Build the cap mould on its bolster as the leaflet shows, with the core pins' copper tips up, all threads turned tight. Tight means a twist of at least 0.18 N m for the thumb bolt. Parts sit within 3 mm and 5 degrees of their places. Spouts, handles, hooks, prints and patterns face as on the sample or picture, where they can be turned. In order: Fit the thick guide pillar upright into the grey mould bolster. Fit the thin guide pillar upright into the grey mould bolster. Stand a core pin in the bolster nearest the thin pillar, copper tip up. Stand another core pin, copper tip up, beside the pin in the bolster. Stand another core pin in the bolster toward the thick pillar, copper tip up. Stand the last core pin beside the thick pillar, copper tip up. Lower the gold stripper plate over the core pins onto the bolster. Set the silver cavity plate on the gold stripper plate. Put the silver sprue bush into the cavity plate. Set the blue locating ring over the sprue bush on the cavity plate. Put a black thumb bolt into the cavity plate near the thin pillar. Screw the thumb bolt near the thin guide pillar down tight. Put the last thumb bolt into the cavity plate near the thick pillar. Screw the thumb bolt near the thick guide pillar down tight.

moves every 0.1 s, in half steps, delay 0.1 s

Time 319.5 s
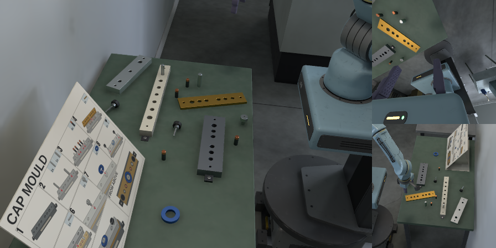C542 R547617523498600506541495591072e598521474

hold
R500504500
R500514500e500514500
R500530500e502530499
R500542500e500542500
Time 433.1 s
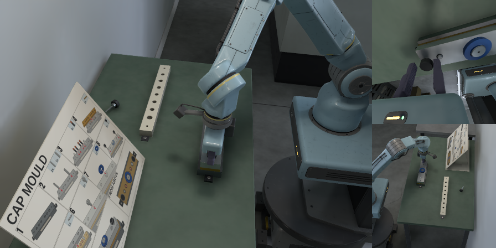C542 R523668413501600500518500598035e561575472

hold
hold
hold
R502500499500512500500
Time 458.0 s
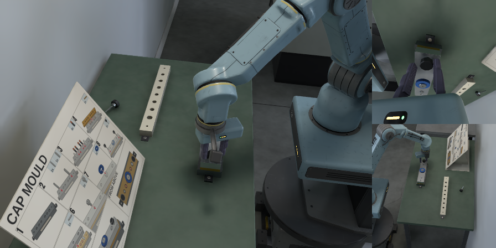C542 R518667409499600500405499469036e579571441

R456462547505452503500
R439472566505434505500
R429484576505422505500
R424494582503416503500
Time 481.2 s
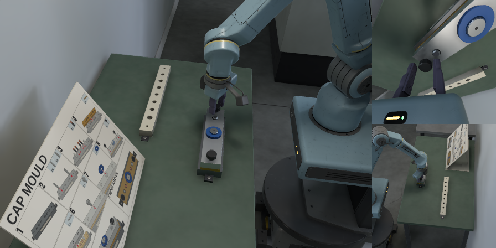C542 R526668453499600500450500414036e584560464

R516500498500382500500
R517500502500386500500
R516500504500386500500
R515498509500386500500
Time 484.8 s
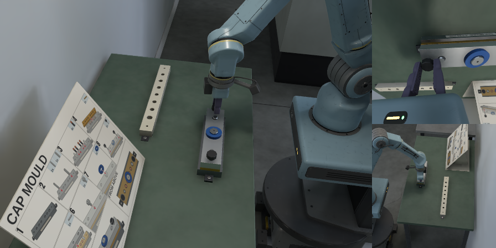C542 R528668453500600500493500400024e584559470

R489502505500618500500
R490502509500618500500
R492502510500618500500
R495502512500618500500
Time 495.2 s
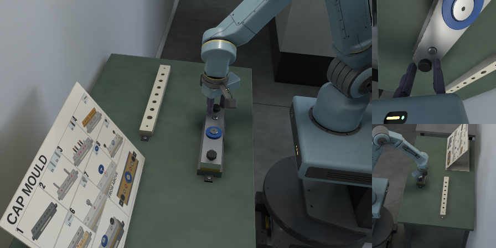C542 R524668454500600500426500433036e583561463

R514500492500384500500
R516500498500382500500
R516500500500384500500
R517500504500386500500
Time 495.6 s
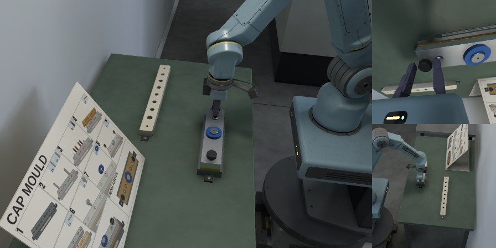C542 R528668452500600500504500400036e583560469

R516500506500388500500
R513500509500388500500
R509500512500390500500
R507500511500406500500
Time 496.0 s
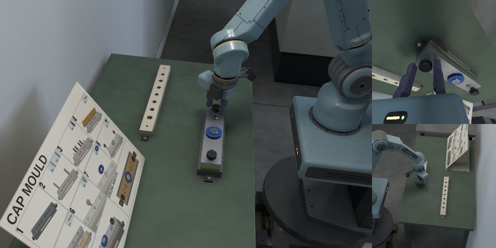C542 R531668454500600500578500437036e584559475

R504500509501426502500
R500500506500456500500
R493500504500482500464
R492500502
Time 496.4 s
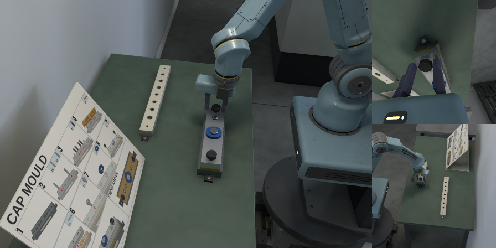C542 R531668456500600500598500479036e583559480

hold
hold
hold
hold
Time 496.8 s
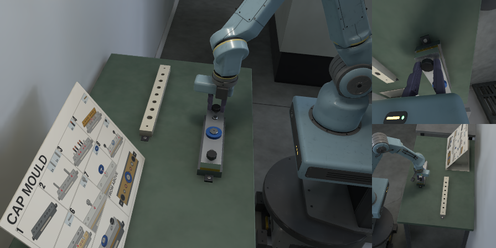C542 R531668456500600500598500479024e583559480

R499500502500502500500
R500500500500520500500
R497500497500546500500
R497500495500574500500
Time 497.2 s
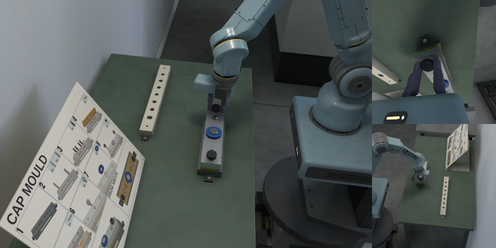C542 R531668455500600500595500469023e583559479

R494500493500598500500
R492500494498610501500
R490500494498614501500
R489500497500616500500
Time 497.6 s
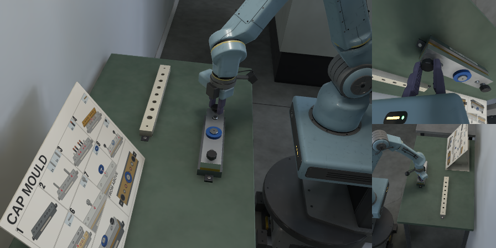C542 R529668454500600500550500413023e583559474

R487500499500618500500
R488500501500618500500
R489500505500618500500
R489500507500618500500
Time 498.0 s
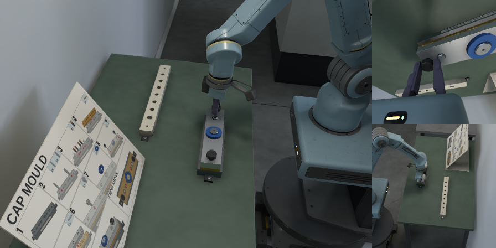C542 R527668454500600500465500406023e583560468

R492502508500620500500
R492502510500620500500
R495502512500620500500
R497502513500618500500
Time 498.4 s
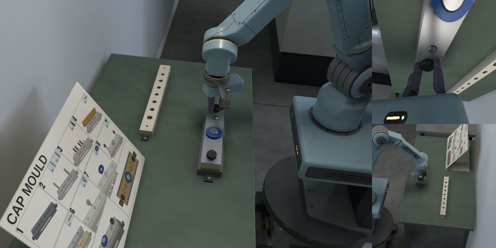C542 R525668455500600501405500469023e584561462

R501502512500618500500
R503502512500618500500
R505502511500618500500
R506502509500606500500
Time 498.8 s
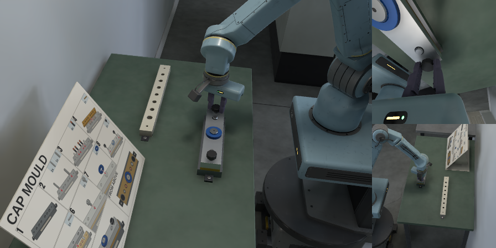C542 R525668458500600501416500555023e585562455

R505502505500584500500
R505502503500556500500
R501502502500526500500
hold
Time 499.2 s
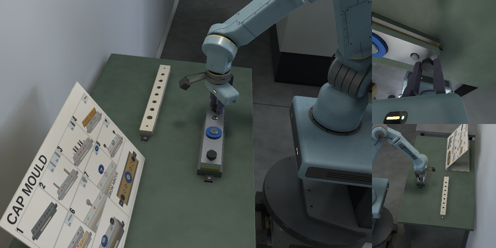C542 R526668459500600500455500589023e587563450

hold
R500502500500502500512
hold
hold
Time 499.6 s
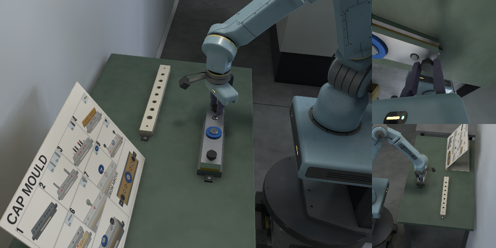C542 R526668459500600500456500590031e587563450

hold
R500500500
R499498502
R499494502
R497478505
R499460504500500500536
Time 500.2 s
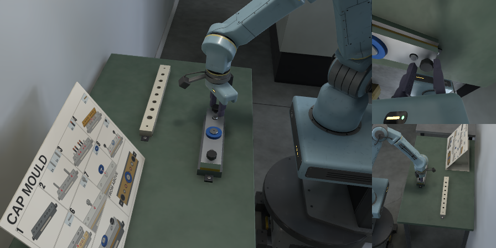C542 R526668460500600500456500590036e587563450

R507440504499498502500
R520428499496492507500
R538420496491486515500
R554418494489480520500
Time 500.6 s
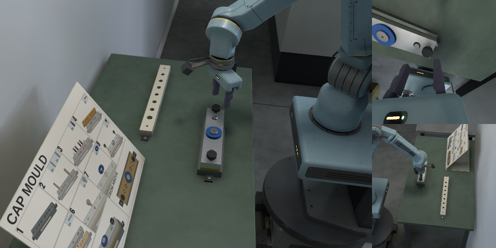C542 R528656460498600499454500589057e596557455

R561424495489478520500
R558432493488478518500
R546446494489482515500
R532464498492488510500
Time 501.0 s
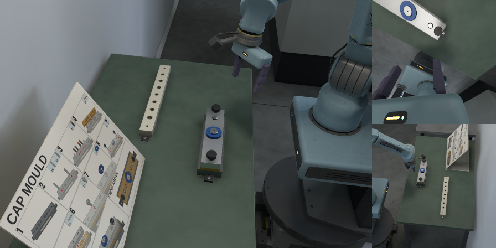C542 R540639458484598489441500580072e618548477

R518482497
R506492498498498501500
hold
hold
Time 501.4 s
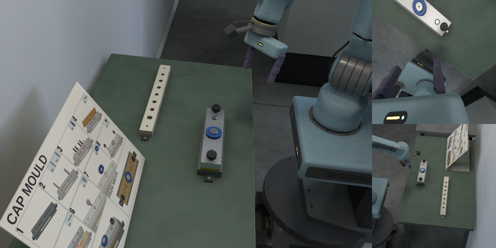C542 R545634458480597484436500577072e625548487

hold
hold
hold
hold
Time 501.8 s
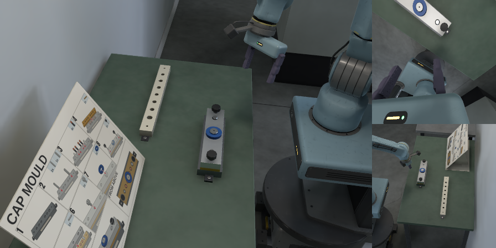C542 R545634458480597484436500577072e625548486

hold
hold
hold
hold
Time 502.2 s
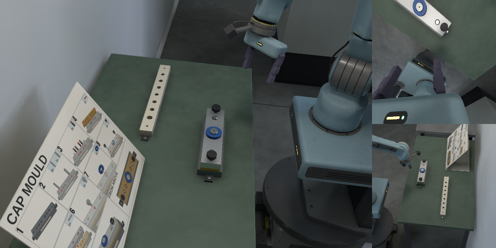C542 R545634458480597484436500577072e625548486

done
